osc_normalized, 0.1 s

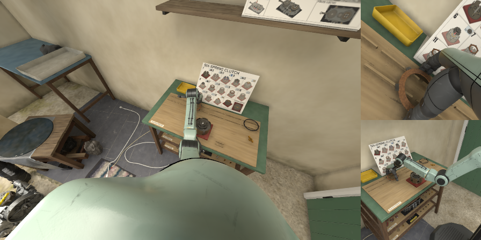R 728 203 29, 2 -5 -100, 100 2 2, 113, tips 19 -9 148, 31 120 151, 7 126 150, -13 50 72. Base. Camera 58 20 767, 53 25 -81, 43 -90 0

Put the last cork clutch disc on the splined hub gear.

[-0.019, -0.013, 0.036, 0.000, 0.002, 0.005, -0.70, 0.000, 0.000, 0.000, 0.000, 0.000, 0.000, 0.000, 0.000, 0.000, 0.000, 0.000, 0.000, 0.000, 0.000, 0.000]
